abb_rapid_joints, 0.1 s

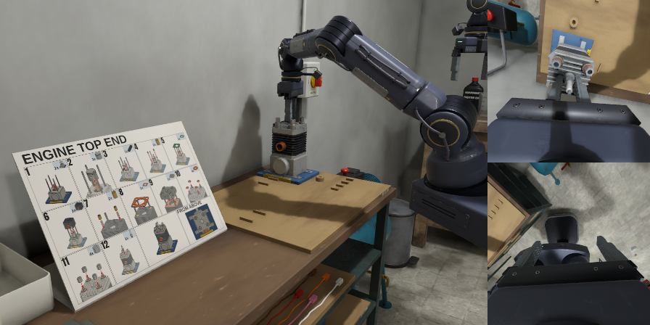R joints -14 5 20 99 -18 88 36, 340 -124 1210, 0 0 -100, 0 -100 0, 110. L joints 36 41 42 63 -47 86 -134, 551 403 1070, 0 0 -100, -70 71 1, 24. Torso joints 573. Base. Camera -724 959 1298, 92 -28 -27, -29 -96 0
T_ROB_R: MoveAbsJ [-14.1,4.8,19.8,98.9,-18.1,88.3,36.4], vmax, fine, tool0;
T_ROB_R: g_MoveTo 110.0;
T_ROB_L: MoveAbsJ [36.2,41.0,41.9,62.5,-46.5,85.7,-133.6], vmax, fine, tool0;
T_ROB_L: g_MoveTo 23.8;
Set_torso [572.9];
Set_base [0.0,0.0,0.0];

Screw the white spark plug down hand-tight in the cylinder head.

T_ROB_L: MoveAbsJ [34.6,40.2,38.4,62.2,-44.0,85.0,-103.8], vmax, fine, tool0;
